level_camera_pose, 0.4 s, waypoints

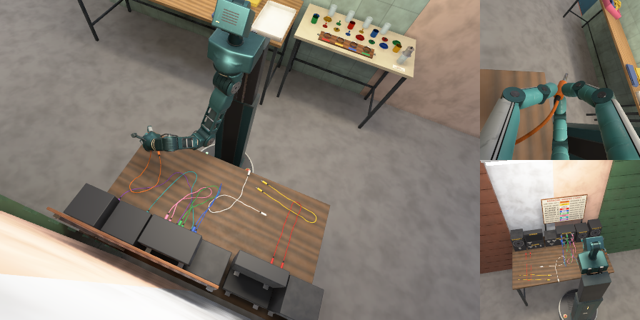R -350 1123 729, -36 52 77, 80 -24 54, 8, tips 0 -13 151, 10 6 151, -11 6 151. Base. Camera 1374, 10 88 47, 99 -11 0
R413781432464552577580476554008t500500500i500500500m500500500 B500500500

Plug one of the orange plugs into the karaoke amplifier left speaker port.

R414755429456541580584486553007t500518489i475485482m524486482
